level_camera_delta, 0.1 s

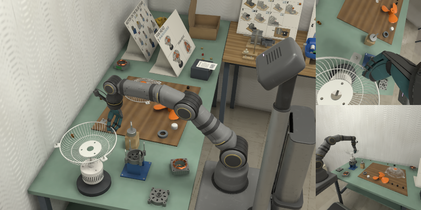R -213 1057 1281, -42 79 -44, 55 61 58, 3, tips 13 34 103, 17 48 104, 4 49 105. Base. Camera 1297, -1 59 81, 100 1 0

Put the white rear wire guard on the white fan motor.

R496505490499498501497t501507497i500495498m500498499 B500500500
